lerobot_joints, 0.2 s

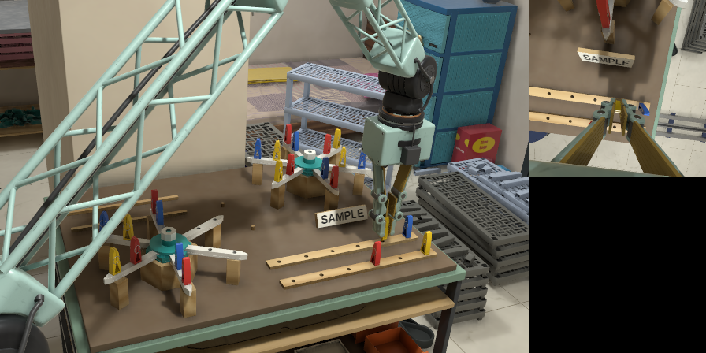R joints 64 48 83 0 49 -64, 420 -806 837, 0 0 -100, 0 -100 0, 11. Torso joints 22. Base. Camera -568 -77 1538, 82 -36 -45, -39 -92 5
{"j1.pos": 64.2, "j2.pos": 47.9, "j3.pos": 83.3, "j4.pos": 0.0, "j5.pos": 48.8, "j6.pos": -64.1, "grip.pos": 6, "t1.pos": 21.9, "forward.pos": 0.0, "left.pos": 0.0, "turn_left.pos": 0.0}

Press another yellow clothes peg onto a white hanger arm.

{"j1.pos": 63.4, "j2.pos": 46.2, "j3.pos": 85.2, "j4.pos": 0.0, "j5.pos": 48.7, "j6.pos": -60.3, "grip.pos": 0, "t1.pos": 22.0, "forward.pos": 0.0, "left.pos": -0.1, "turn_left.pos": 0.0}
